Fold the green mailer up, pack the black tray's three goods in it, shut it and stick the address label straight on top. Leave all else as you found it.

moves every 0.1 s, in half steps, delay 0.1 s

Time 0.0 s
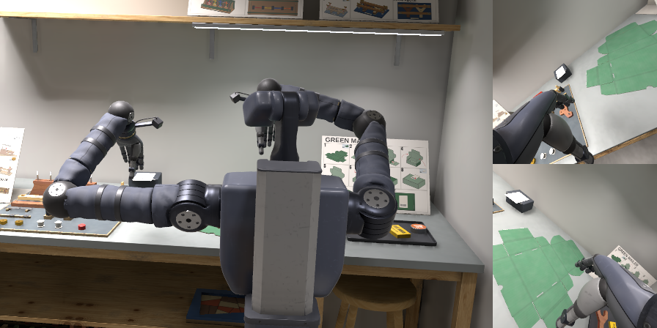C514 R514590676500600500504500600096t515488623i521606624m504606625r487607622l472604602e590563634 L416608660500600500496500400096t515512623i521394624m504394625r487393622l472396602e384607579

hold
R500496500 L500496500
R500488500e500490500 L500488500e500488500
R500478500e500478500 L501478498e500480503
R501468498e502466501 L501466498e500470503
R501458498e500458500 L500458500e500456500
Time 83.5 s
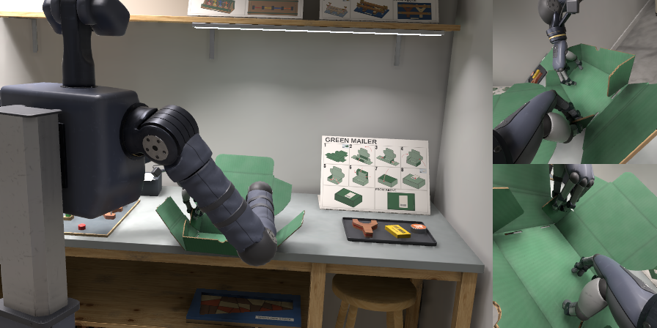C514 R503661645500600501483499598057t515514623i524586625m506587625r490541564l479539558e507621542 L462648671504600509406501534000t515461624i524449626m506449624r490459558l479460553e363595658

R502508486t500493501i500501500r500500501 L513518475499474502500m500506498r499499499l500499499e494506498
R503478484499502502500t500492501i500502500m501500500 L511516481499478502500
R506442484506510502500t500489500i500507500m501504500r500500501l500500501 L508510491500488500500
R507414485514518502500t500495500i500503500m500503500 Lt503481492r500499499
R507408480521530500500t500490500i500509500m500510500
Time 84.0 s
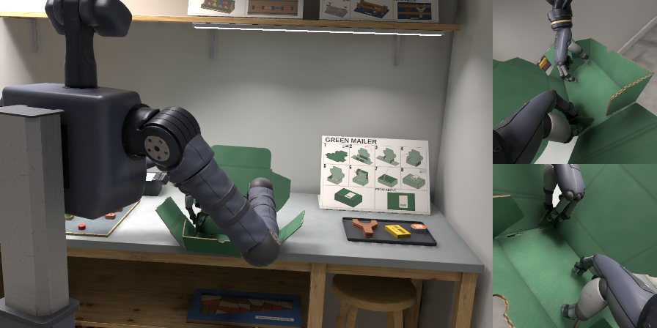C514 R504655642499600502486498599067t515506624i524589626m507588625r490541565l478539559e508620540 L465650665501600509401500514000t515461624i524448626m507449625r490458557l478458552e362597658

R512408476527540499500t500496500i500503500m500503500e483512455 L498504499
R527424471527544499500t501490500i500508500m500509500
R544444466525542498500t500496500i500504500m500504500
R560472462522538495500t500494499i500507500m500507500
R574496458518536494500t500496499i500505499m500505500
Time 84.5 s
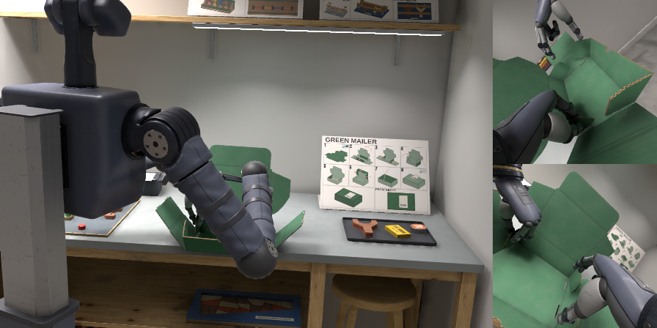C514 R510633636505597524519475595091t515494625i524599626m506599625r490541566l478539560e505622527 L464650665502600509401500514000t515461624i524448626m507448625r490458556l478458551e362597657

R585512454516534493500
R591518453516532493500t500497499i500502499m500503500
R591520453515532492500i500502500m500502500
R587522455515532492500t500498500i500502500m500502500
R572532464514524493500
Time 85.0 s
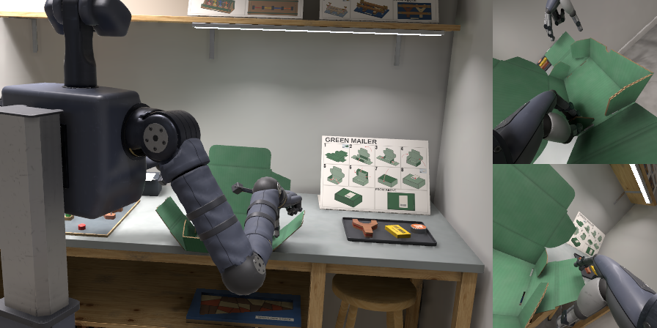C514 R533635624520591536545459580096t515489623i524605624m507605626r490541566l478539560e497625513 L464650665502600509401500514000t515461624i524448626m507448625r490458556l478458551e362597657

R550542477509516495500
R533550489507508495500
R517554496504504495500
R507536498503500497500
R502512501501500498500
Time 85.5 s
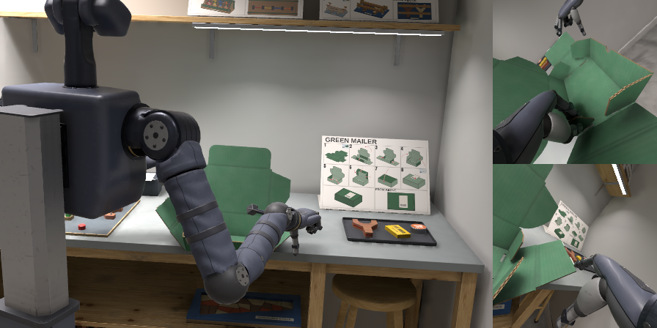C514 R546646619529587540553450569096t515488623i524604625m507606626r490541566l478539560e488628509 L464650665502600509401500514000t515461624i524448626m507448625r490458556l478458551e362597657

hold
R499500502
R497504500
R485516503504500498500
R472526505505500497500
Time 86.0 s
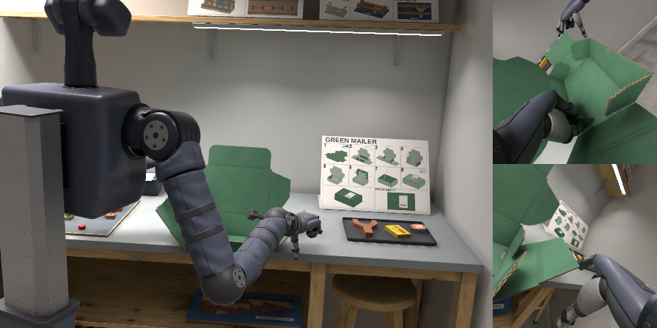C514 R546647619530586540552450569096t515488623i524604625m507606626r490541566l478539560e487628510 L464650665502600509401500514000t515461624i524448626m507448625r490458556l478458551e362597657

R458512507505498497500 L499506494t504480492m499505498r500499500
R448494506503498497500 L498512490
R440488507504500495500 L499516486
R436492504504500495500i501500500 L500520482t501480492i497514494m500502499
R438492506505500494500 L500524484
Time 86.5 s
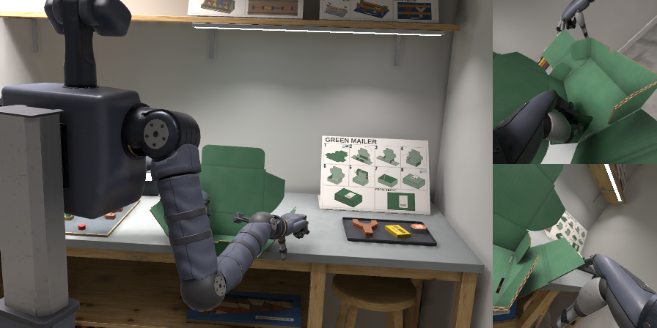C514 R536648620532583545551444566096t515488623i523606624m507606626r490541566l478539560e475632510 L464652664501600509401500514000t517461624i524447626m506450624r490457556l478458551e361598657

R446486505505502494500e442508501 L501526493
R452488504505504494500e449504502 L500530497499500502500
R458492507507506495500e448504503 L500534497t500480492i495512495m500501500
R461494509507508495500e444504508 L500532500t500481493i495510496m499505497
R464496512507508495500i501502499e447504510 L500528500
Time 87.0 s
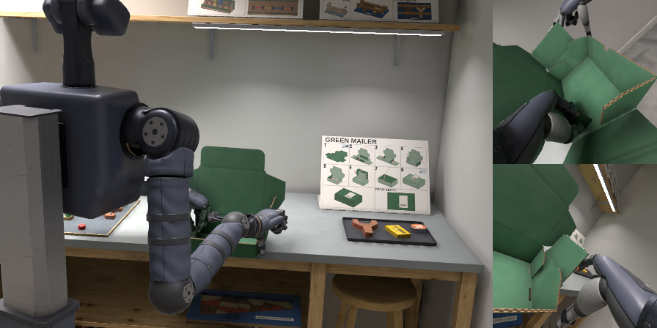C514 R521644621538579549549438561096t515488623i524605625m507606626r490541566l478539560e459635511 L464655662503599510401501513000t517462624i526448626m506450624r490457556l478458551e361599656

R478498508
Rt501500500
Ri501504499
Rt501500500
R497502503i500505498
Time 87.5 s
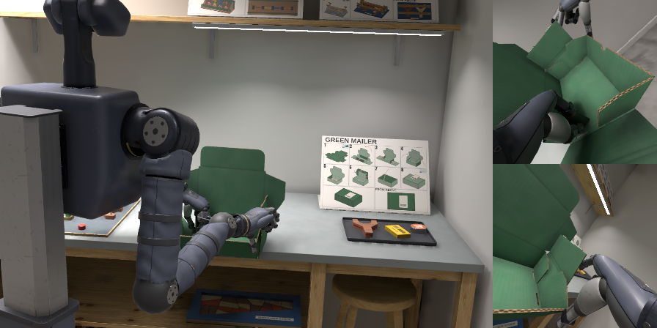C514 R516644622541576550550435557096t515487623i524604625m507606626r490541566l478539560e452635512 L464656661502600510401501514000t517462624i524448626m505451623r490457556l478458551e361600655

R482500506503504497500e469498506
R467498509505506494500t501502501i500499500m500499500e445496509
R468498513505504494500i500498501e454496508
R480498517505500494500t500503501i500495502m500496500e478500508
R495498519504498495500t500507502i500492502m500498500e502502507
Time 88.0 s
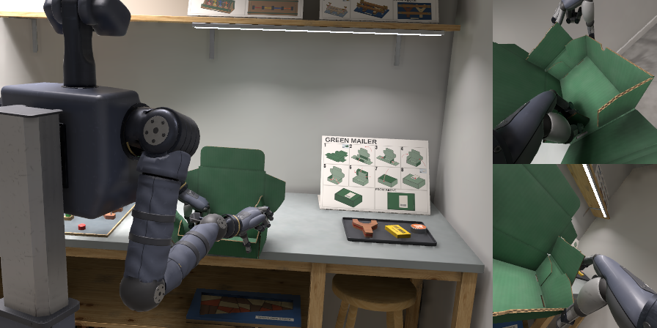C514 R511643623545573551550432554096t515489623i524607624m507605625r490541566l478539560e444634513 L464656661503600510401501514000t517462624i524448626m505451623r490457556l478458551e361600655

R500498521504496498500t500510502i500491502m500497500r500500498l501500498e515504507
R504500524503494497500t500511502i500493501m500497500r500500497e520504507
R501500524t500510502i501495501m500495501l501500497e522506508
R495498525500496497500t501509501i501495500m500495500r500500498e520504507 Lt500481493m500503499
R489498522498496499500t502509501i501495500m500496500l500501498e522504505
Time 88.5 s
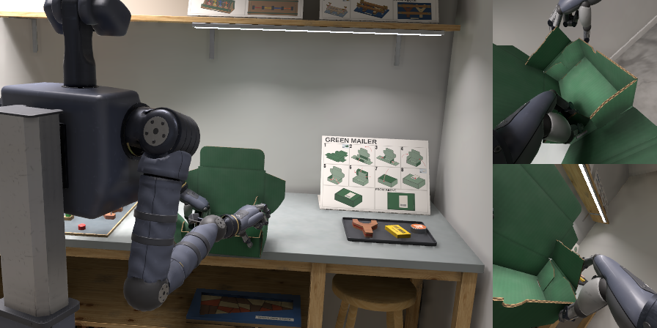C514 R510642628546570554546429553084t513499626i523596626m506600626r490541563l479539557e447635515 L464657662502600509401501513000t517462624i524448626m505451623r490457556l478458551e361600655

R478502520494496501500i500496500m500497500r499501498e526502501
R468504520487498503500t503507500i500496500m500496500e533504501
R461506522481498507500t503507500i501495500m500496500l500500499e544504510
R461510522474500512500t503507500i501493500m500496500r500500499e553506521
R465516520467502517500t503504500m500497500e569506536
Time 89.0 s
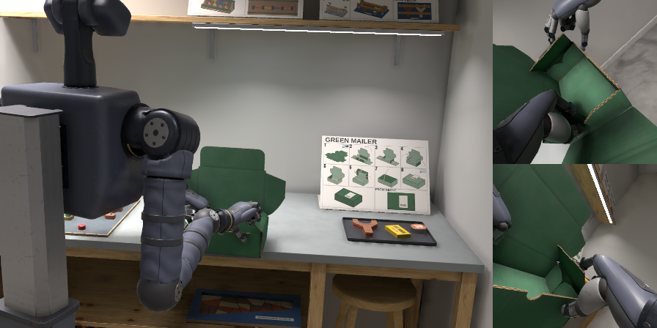C514 R504642632543575550546434559070t513508626i522591626m506594626r490541561l479540555e455636516 L464657662502600509401501513000t517462624i523447626m506451623r490457556l478458551e361600655

R473522519461502522500t503498499i501496500m500500499e580504551
R483524517457500524500r500500501l500500501e582498564
R494522513458500522500t502499499i502496500m500499500r500500502e563496565
R499516507473500514500t500503500e531498544
R499510504t500506500i501495500m500496500e510500519
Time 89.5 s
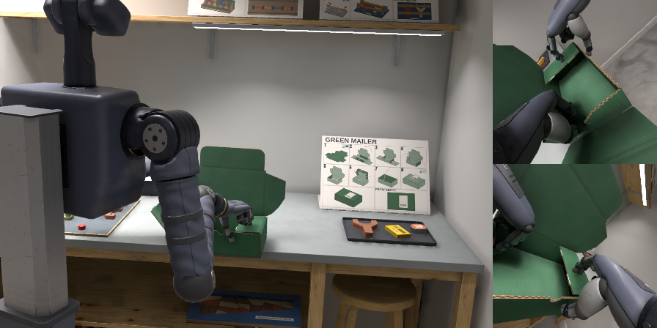C514 R498647635529593522556465575068t515507625i522588626m506592625r490541561l478540556e473636529 L464656662502600509401501513000t517462624i523447626m506451623r490457556l478458551e361600655

Rt501508500i500496500m500494500l501500500e502500504
R502508501497500503500t501508500i500496500r500500498l501500499
R504508501496496505500t502509499m500493500 Lt500476490i497513495m500505497
R514506496492476504500t501504500i500500499m500495501r500500499 L499514502t502465481i495519491m499511493
R525506489486456501500t501497500i500505500m500497501r500500502l500500502 L499510502t503460477i494522489m499514492
